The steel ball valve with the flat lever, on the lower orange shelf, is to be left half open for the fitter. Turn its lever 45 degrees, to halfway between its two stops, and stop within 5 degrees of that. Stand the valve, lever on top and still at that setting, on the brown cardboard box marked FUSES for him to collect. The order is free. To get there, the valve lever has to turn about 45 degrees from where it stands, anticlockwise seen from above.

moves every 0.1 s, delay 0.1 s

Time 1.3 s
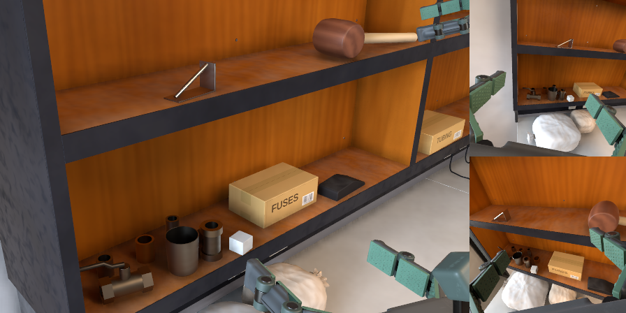C523 R590539497412531536534488593138e596509405 L520574350453507588588515546138e550638239

hold
R501504505499501500500
R501511512499502500500
R501522522498504500500
R501532533497507500500
R501542541497509500500
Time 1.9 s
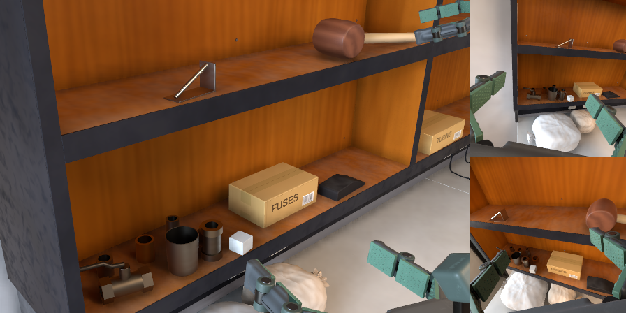C523 R590543501413531538536489593138e595509410 L520574350453507588588515546138e550638239

R500548546497511499500
R499552547498513499500
R498554547499515498500
R496556545500517498500e476514532
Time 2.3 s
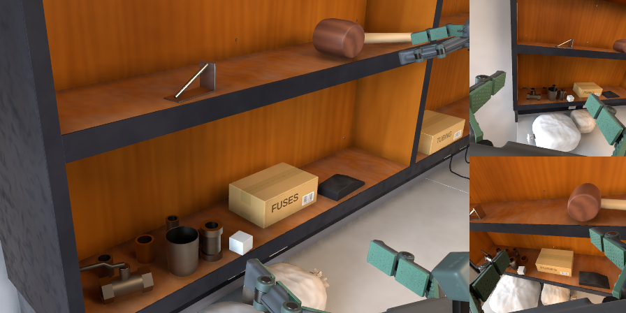C523 R590559516418533547547492588138e590511423 L520574350453507588588515546138e550638239

R494557544501518498500
R491558542502520498500
R489559541504522497500
R486558538505523497500
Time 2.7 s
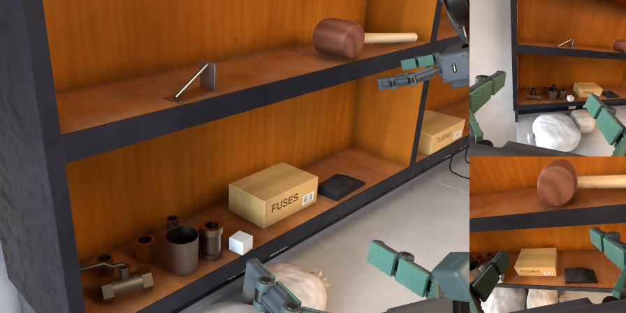C523 R588577530429533562562490577138e581517433 L520574350453507588588515546138e550638239

R484556534506524497500
R481553529507524498500
R480549524508524498500
R478545519509524499500
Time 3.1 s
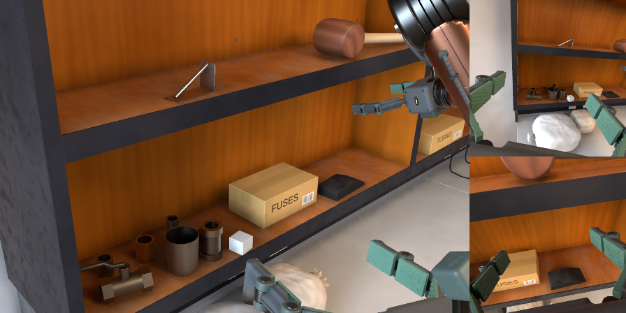C523 R582595542448530580580483558138e565528435 L520574350453507588588515546138e550638239

R476540514509524500500
R474536510510524501500
R472532506511523502497
R470528502511523503500
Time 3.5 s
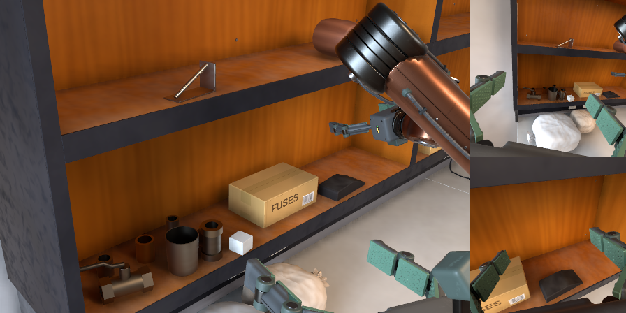C523 R575607547471521593592479533138e547547427 L520574350453507588588515546138e550638239

R467525498511522504500
R464521495512522506500
R462517491512521507500
R458513487513520509500
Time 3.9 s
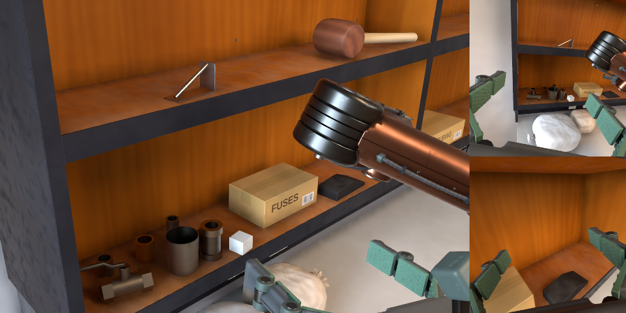C523 R565615548495507600598480506135e533573408 L520574350453507588588515546138e550638239

R455510482513519511500
R451506478512517513497
R446504473512515514500e521640454
R441501468511512515500e530632471
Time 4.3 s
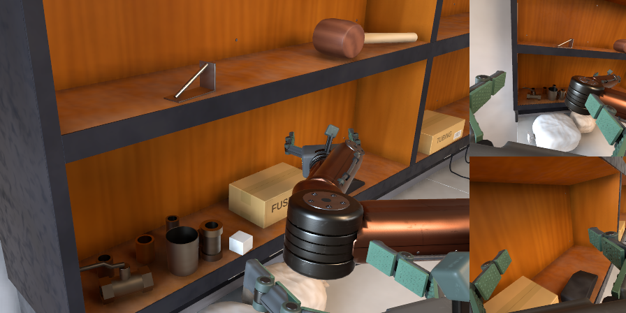C523 R552616543517494598598492483134e533610389 L520574350453507588588515546138e550638239

R438498462511510516500
R438494458510507517500
R441490456509504517500
R444487455507502516500
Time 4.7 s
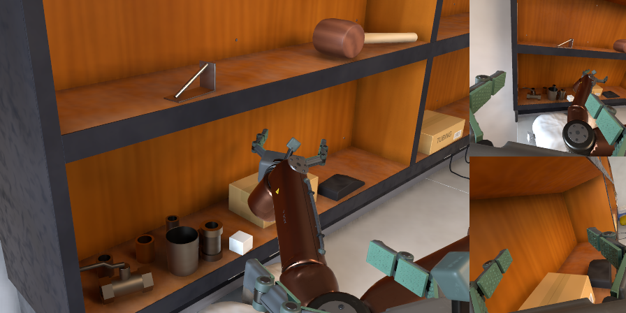C523 R532615532529487595595513472132e541639386 L520574350453507588588515546138e550638239

R445485454505499515497
R447486453503496514500
R448488452501493513500
R449491450499490511500e505486475
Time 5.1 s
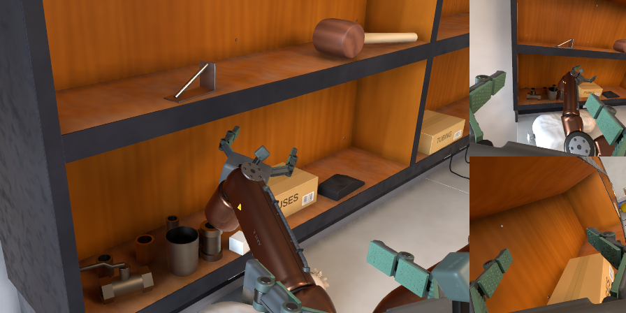C523 R514611518530487594592530475129e543641383 L520574350453507588588515546138e550638239

R450494448496488510500
R451497447494486507497
R453502446493485505500e515508479
R454507446491483502500e520533493
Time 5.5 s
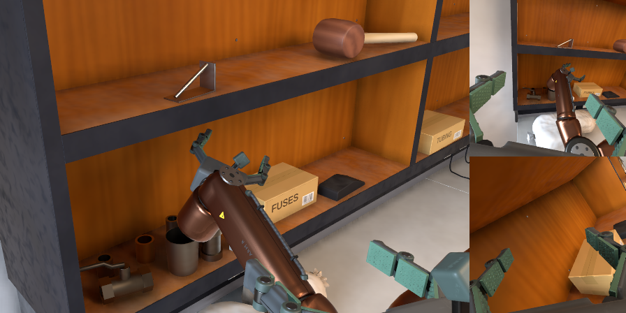C523 R497609501518494598591539485126e546637373 L520574350453507588588515546138e550638239

R456513445490481499500e522548504
R463514454491483498500e519546513
R476510470494488498500e512540522
Re506535531
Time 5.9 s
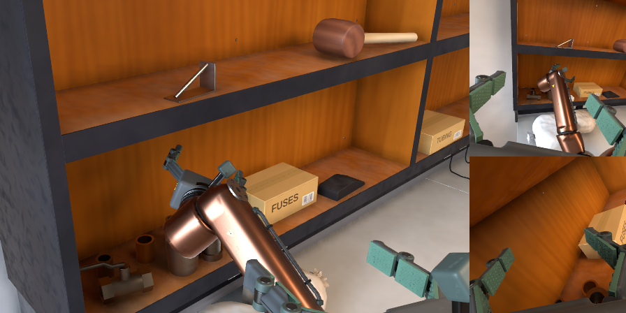C523 R484613485500504600592538498126e552651376 L520574350453507588588515546138e550638239

Re502532538
Re501530542
Re500527546
R501500501e500524549
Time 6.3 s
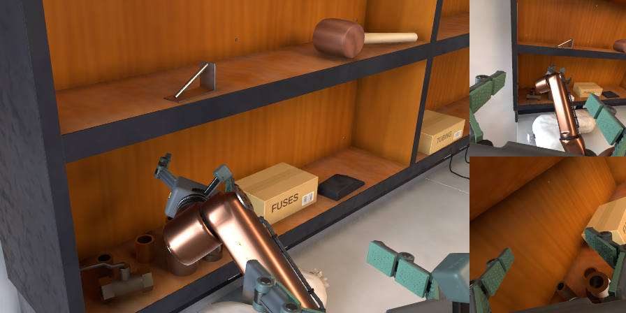C523 R482614483497506600593538501126e553660388 L520574350453507588588515546138e550638239

Re500521551
R500500500500500499497e500517552
R492507489497496497500e501512535
R481514473493490495500e503506509
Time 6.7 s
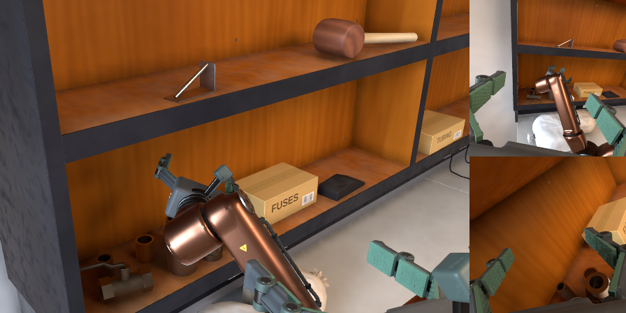C523 R482614482497505600593538501125e553666403 L520574350453507588588515546138e550638239

R472523459490485492500
R469526451488482490500
R470529450488482488500
R473532454488482487500e506499479
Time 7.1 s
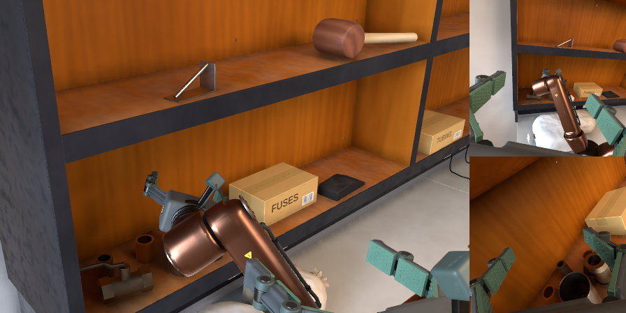C523 R473621470482517597595530512123e554666398 L520574350453507588588515546138e550638239

R475534457488482486500e505500486
R476536458489483485497e502502499
R477536458489483484500e500501502
R479537459490484483500e499499499
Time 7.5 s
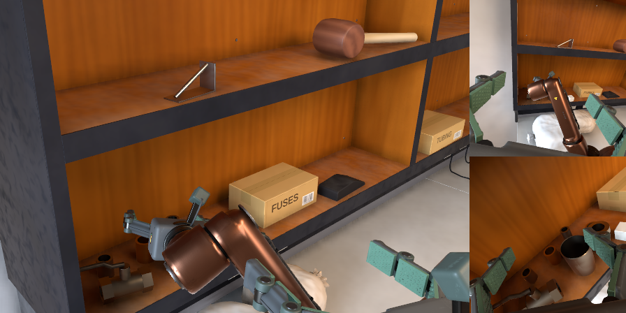C523 R465632456468533589595518527120e555667395 L520574350453507588588515546138e550638239

R482535463490485484500
R485533468491487485500
R488527475493490488500
R492520481495493491500
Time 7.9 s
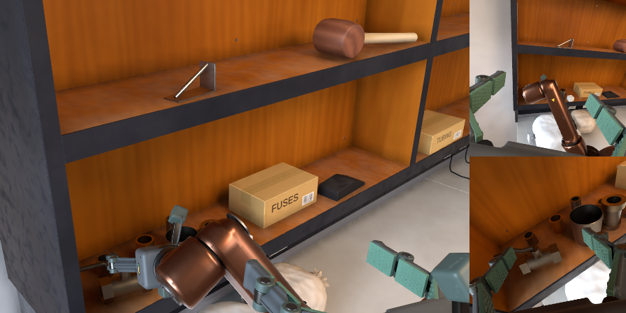C523 R459643444462548579591505541120e555666393 L520574350453507588588515546138e550638239

R495512489497495494500
R497506494
hold
hold
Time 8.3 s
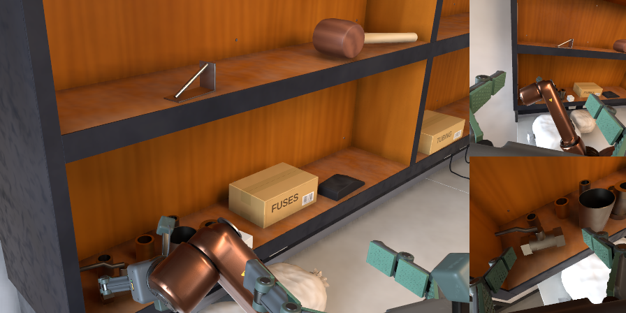C523 R457647440461553576589500546120e555665392 L520574350453507588588515546138e550638239

hold
R498505501
R494510503500500500497
R489519506
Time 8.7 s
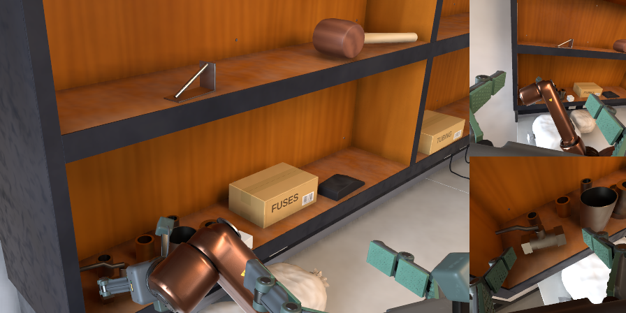C523 R456648440461553575589500546120e555665392 L520574350453507588588515546138e550638239

R485524509
R483528514
R482528519
R484525522
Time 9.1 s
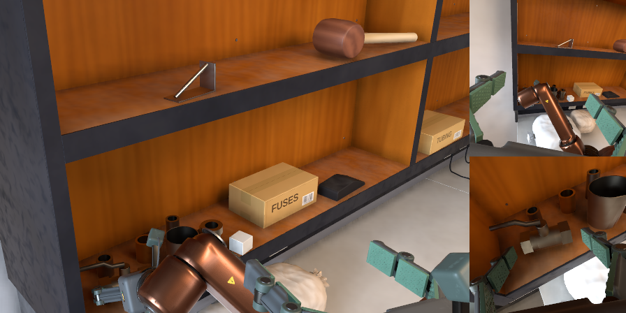C523 R451656444462553576589500546117e554666395 L520574350453507588588515546138e550638239

R486520522e496502517
R490514518e497501515
R493509513
R497505507
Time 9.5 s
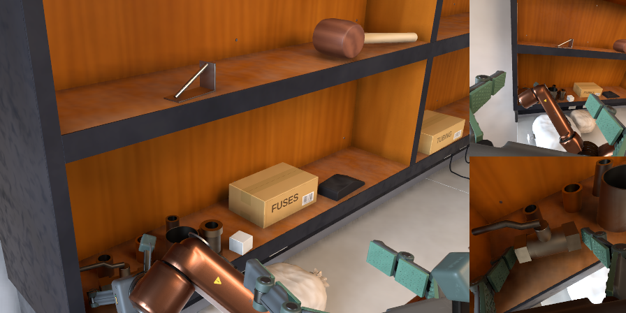C523 R447662451461553576589500546117e553666399 L520574350453507588588515546138e550638239

hold
hold
R500500501500500500471
hold
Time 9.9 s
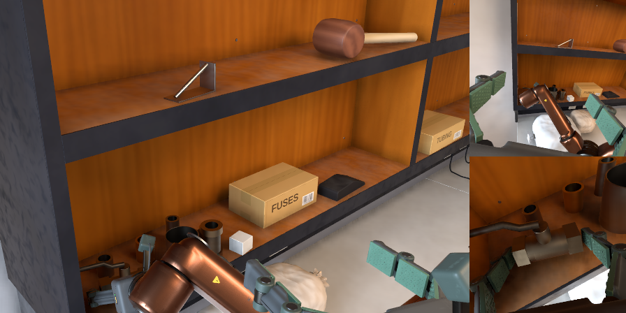C523 R447663451461553575589500546117e553666400 L520574350453507588588515546138e550638239

hold
hold
hold
hold
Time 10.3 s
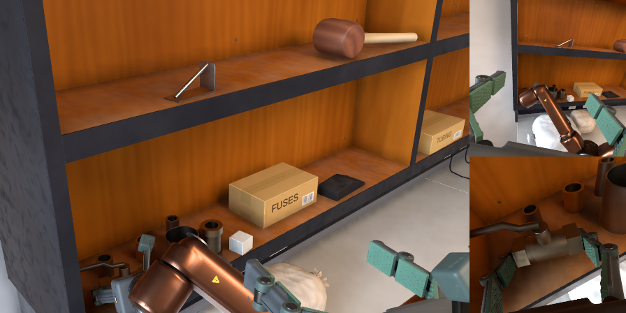C523 R446663452461553575589500546100e553666400 L520574350453507588588515546138e550638239

hold
hold
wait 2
R502494498 L496500503499502500496
R503487496 L489501507497504500487
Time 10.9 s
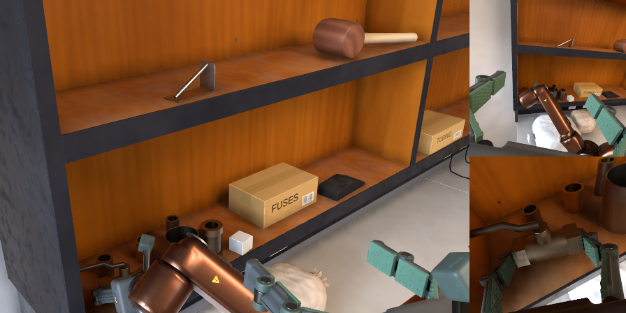C523 R446663452461553575589500546100e553666400 L520574350453507588588515546138e550638239

R505475492 L479502513494507500500
R507463490 L471504519491509500481
R511452486500497501500 L463506526489512500500
R516448485501493500500e498496493 L457508532487515499478
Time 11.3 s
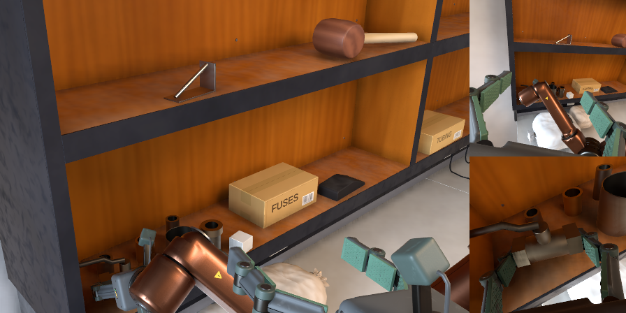C523 R448656449461553575589500546100e552664398 L513575354460513591591518538118e545635244

R522449483501487500500e505505495 L454511537486516499500
R527454483502483500500 L454513540485517499481
R531462483502480500500 L455515543485517500500
R533469483502479500500 L457516545485517500478
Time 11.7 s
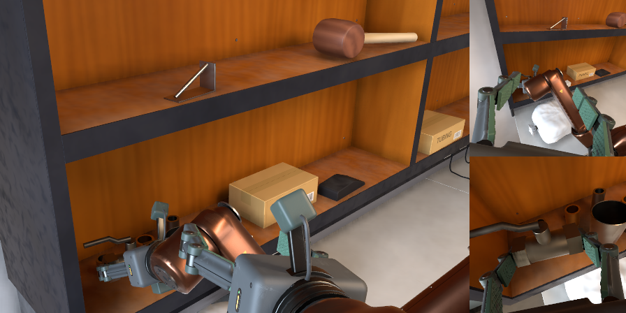C523 R454641444451553569581499559100e555666396 L498579366477528593596521517092e534628259

R533476483502478500500 L459517546485516500500
R531481483502478500500 L461519548485516500482
R531484483502478499500 L463520550485515500500
R532486483502479499500 L465522551485515500481
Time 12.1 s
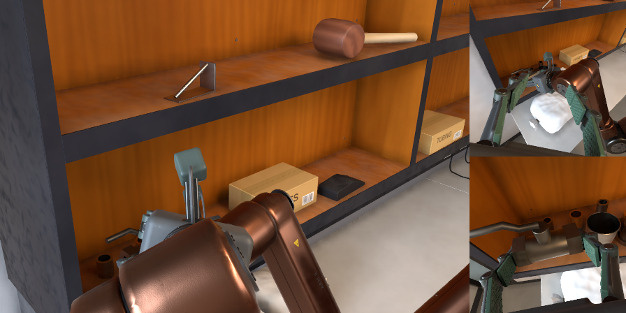C523 R464633438435552556564498577100e560672395 L485584381496544590597522494067e526616278

R530487484502480500500e511511506 L468522551486514500500
R527489486501483500500e508509507 L471522550486514501487
R521491489501487500500 L476521546488512501500
R515494492501490500500 L480519541489510501492
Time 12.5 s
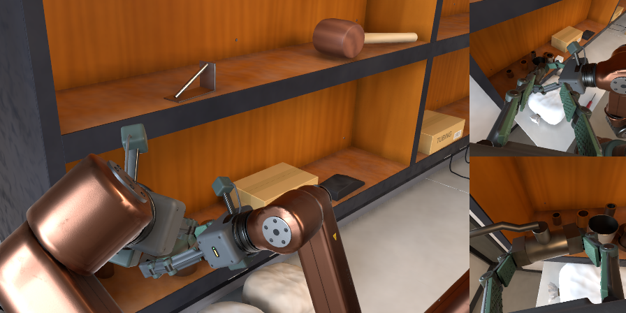C523 R474629433425551542546496588100e563675397 L475592398512557581594519473044e524600302

R510496495 L485516532491507501500
R506497496500496500500 L488511524493505501500
L493507515495503501500
L496504508
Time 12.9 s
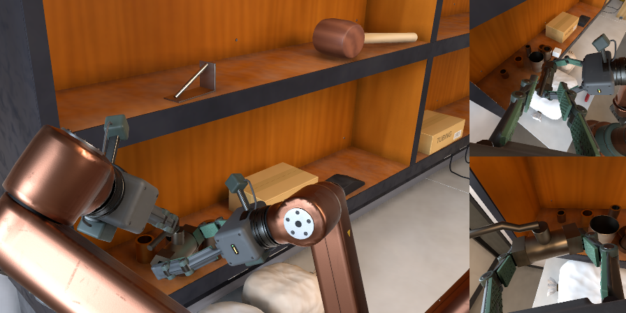C523 R476629431422551537540496592100e564676398 L470597408519564574591516462040e530584323

R501498499500500500500
R501498499
hold
hold
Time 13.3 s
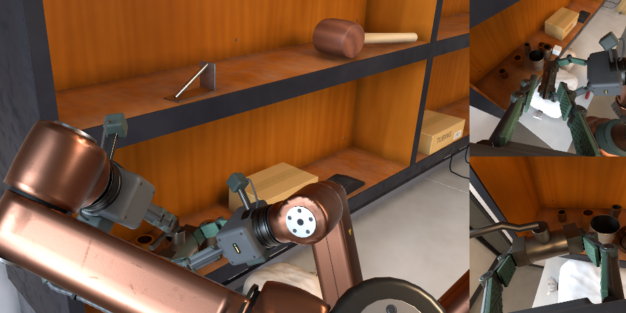C523 R476628431422551536540496592100e564676398 L469598410520566573591516461040e532581328

hold
hold
L502498500
R502498500
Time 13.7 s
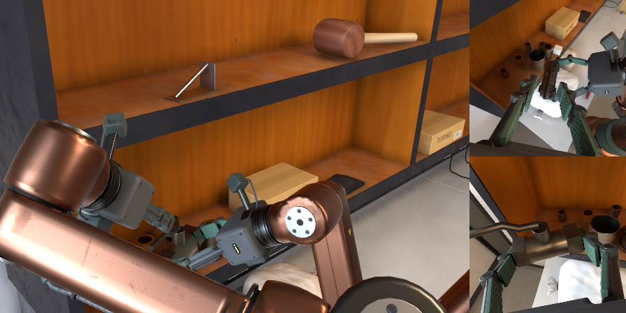C523 R477628431422551536540496592100e564676397 L469598410519566573591516461040e532581328

hold
hold
hold
L502504503500500500497
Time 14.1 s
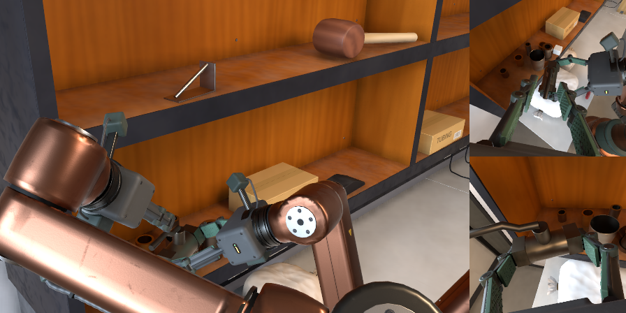C523 R477628431422551536540496592100e564676398 L469597410519566573591516462040e531581327

L502510505500500500489
R501498499 L503518508
L504524510500500500490
L504525511
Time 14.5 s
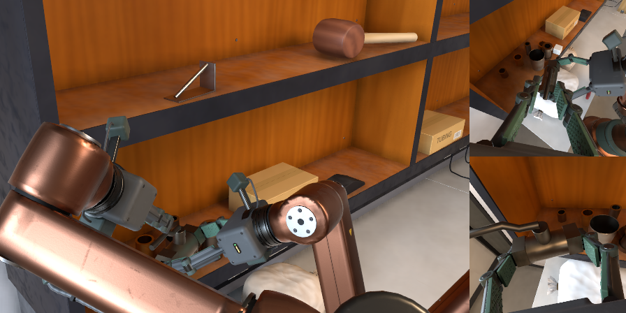C523 R477628431422551536540496592100e564676398 L469601411519566573591516462028e530586325

L504524510500500500495
L503518508
L502512505
hold
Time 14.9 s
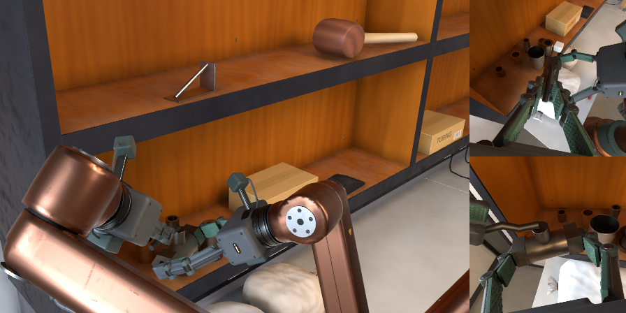C523 R477628431422551536540496592100e564676398 L470608415519566573591516462020e529592324

hold
L501500500
L501500500500500500480
hold
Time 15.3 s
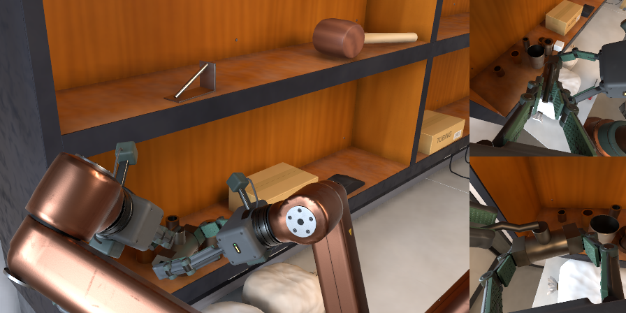C523 R477628431422551536540496592100e564676398 L470610415519566573591516462020e529592324

hold
L501499499
hold
hold
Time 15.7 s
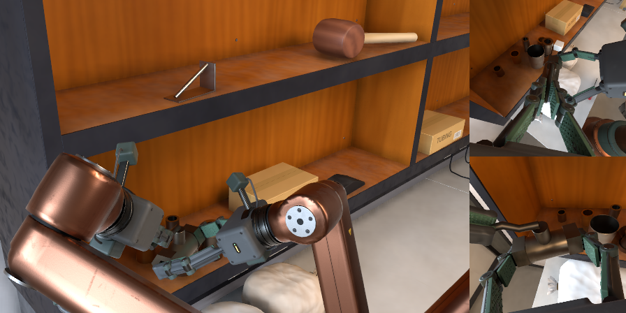C523 R477628431422551536540496592100e564676398 L470610415519566573591516461009e529593324

hold
hold
L501499499500498500500
L503499498500494500500
L507499497500489500500
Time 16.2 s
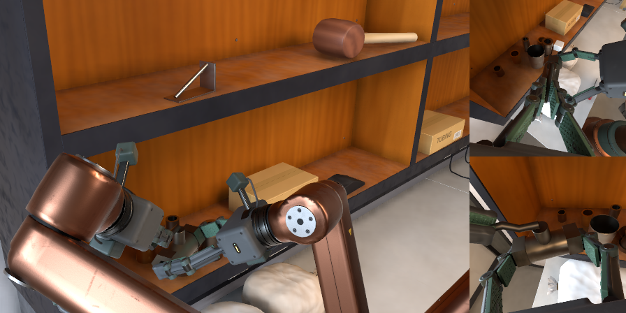C523 R477628431422551536540496592100e564676398 L471610415519566573591516462009e528594322

L510499496501483499500e489539454
L513499495501479499500e491538452
L515499496501477498500e495532456
L516499498501476498500e497523462
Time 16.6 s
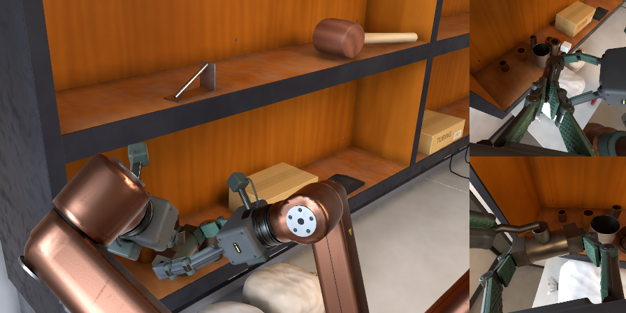C523 R477628431422551536539496592100e564676398 L473610414505566575597516480009e524606307

L516499499501476498500e498515470
L516499500501476498500
L516499501501477498500
L516499502501477498500
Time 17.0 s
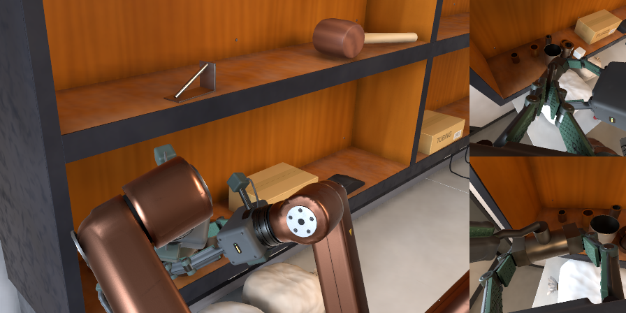C523 R477628431422551536539496592100e564676398 L478610414485566574599515507009e524609298

L516499503500477498500
L514499504500479499500
L511499503501483499500
L508499502501489499500
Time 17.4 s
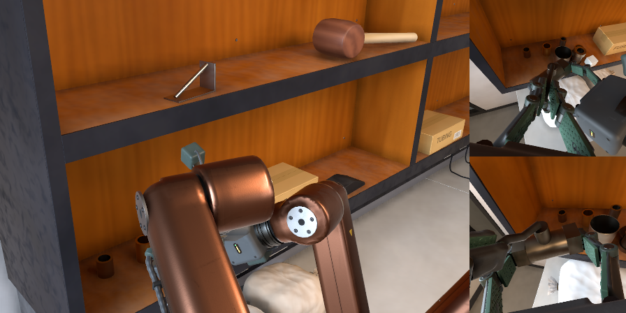C523 R477628431422551536540496592100e564676398 L482610415467566568594514532009e524606296

hold
hold
hold
hold
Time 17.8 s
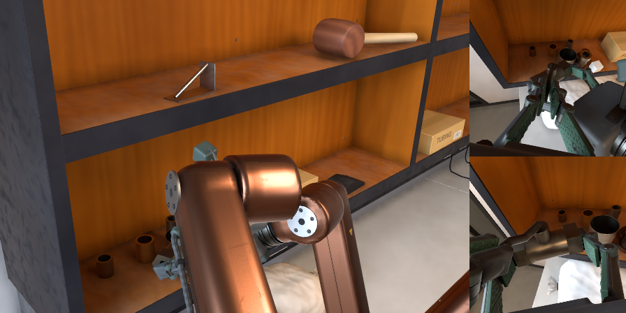C523 R477628431422551536539496592100e564676398 L483610415463566566591513538009e524605296

L502499500500500500531
hold
hold
hold
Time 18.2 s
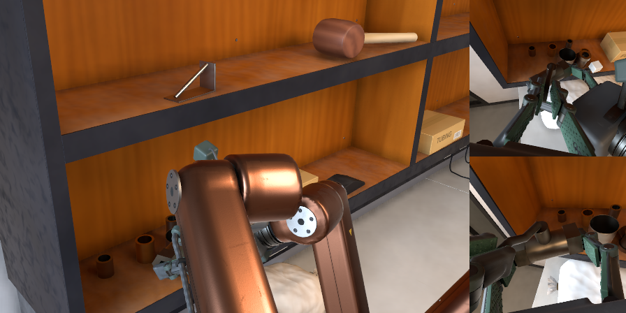C523 R477628431422551536540496592100e564676398 L484609415463566566591513538020e524605296

hold
hold
hold
hold
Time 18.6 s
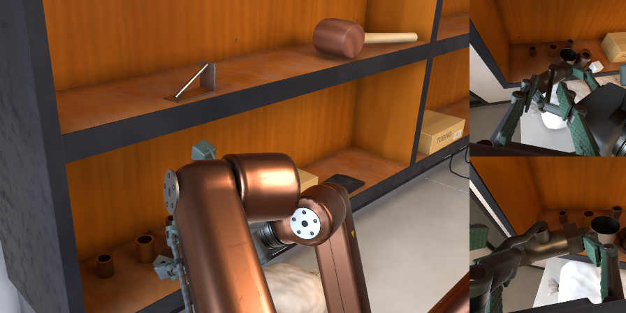C523 R477628431421549535539496592100e565677398 L483609415463566566591513538039e524605296

L503499500
L505492497
L508482493
L514471484
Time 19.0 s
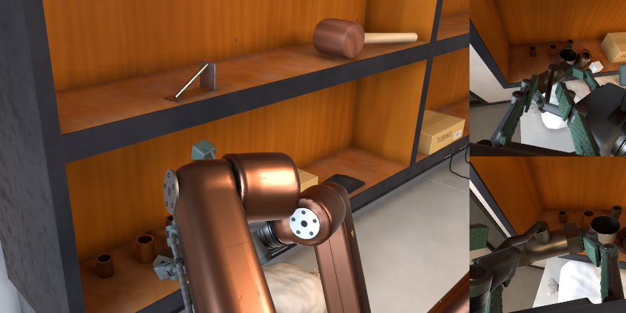C523 R477628431421550536539496592100e564676398 L483608415464566566592512538039e524604295

R501498500 L518463474500499500508
R504500507500502499500 L524460465501494499500
R505502515499503500500 L529461458502489498515
R512499524500506500500 L532470455503484498500
